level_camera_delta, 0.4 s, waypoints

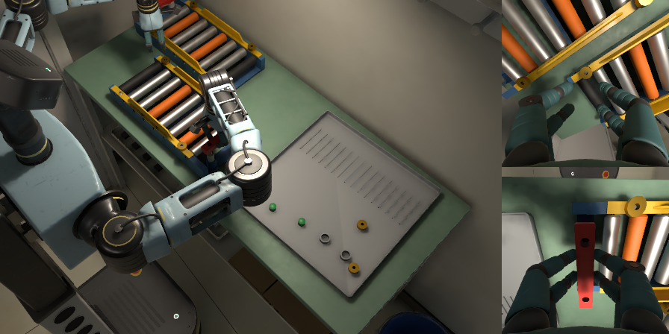R -83 1151 812, 0 100 0, -71 0 70, 17, tips 19 -17 130, 19 16 131, -19 17 130, -19 -17 130. L -287 1110 1138, 0 100 0, 21 0 -98, 34, tips 19 25 131, 19 -25 131, -19 -24 131, -19 24 131. Base. Camera 1264, 0 85 53, 100 0 0

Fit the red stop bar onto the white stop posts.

R500510500499501500485t500528485i500459470m500460472r500540472 L500500499500500500501t500500500i500500500m500500500r500500500 B500500500
